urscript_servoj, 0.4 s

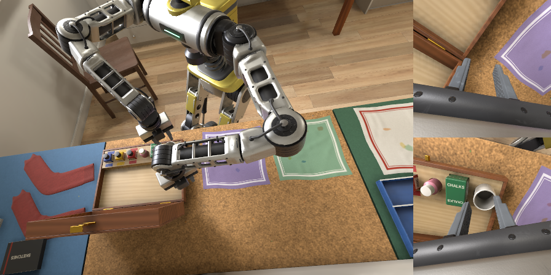R joints 105 -7 -115 90 -74 64 20, 354 92 112, 0 0 -100, -94 34 0, 40. L joints 89 60 -100 108 87 -80 -62, 419 272 113, 0 0 -100, -94 34 0, 41. Torso joints 404. Base. Camera 451 545 793, -26 -42 -87, -66 73 -16
servoj([1.8283, -0.1230, -2.0156, 1.5737, -1.2830, 1.1097, 0.3422]) # right
rq_move(161) # right
servoj([1.5601, 1.0491, -1.7434, 1.8831, 1.5137, -1.3977, -1.0797]) # left
rq_move(160) # left
set_torso([0.404])
set_base([0.000, 0.000, 0.0000])

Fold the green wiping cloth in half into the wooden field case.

servoj([1.8279, -0.1241, -2.0157, 1.5737, -1.2834, 1.1093, 0.3419]) # right
servoj([1.5596, 1.0465, -1.7425, 1.8805, 1.5145, -1.3970, -1.0804]) # left
set_base([0.000, 0.000, 0.0350])
